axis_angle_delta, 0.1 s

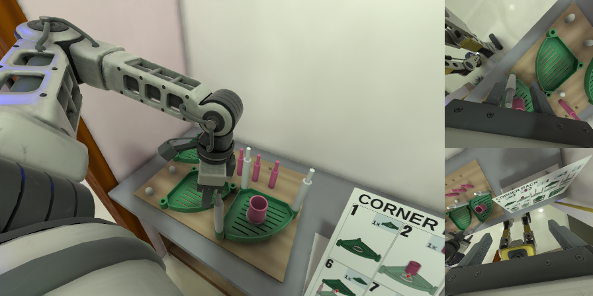R 389 -107 507, 0 0 -100, 0 -100 0, 110. L 281 250 206, -11 13 -99, 75 66 0, 46. Base. Head 40 39. Camera 105 55 552, 59 50 -63, 64 -76 0

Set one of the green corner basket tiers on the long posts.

right position: 0.0 0.0 0.0
left position: -0.3 3.8 -1.6; rotation: 0.34 0.29 0.89 1.1; gripper: 3.1
base: 0.0 0.0 0.0
